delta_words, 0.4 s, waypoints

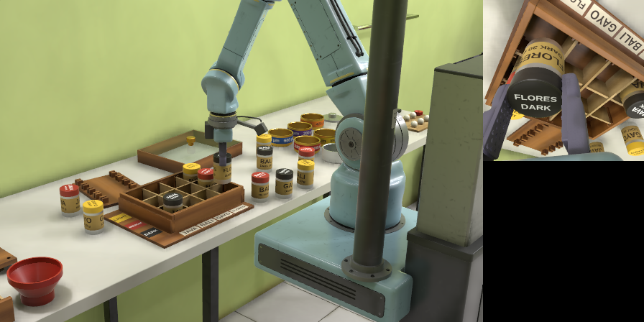R -37 564 1510, 0 100 0, 6 0 -100, 43. Base. Camera 1453, 1 35 94, 100 -1 0

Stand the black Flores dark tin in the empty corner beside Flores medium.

R down 13 tipaway 0 close 9
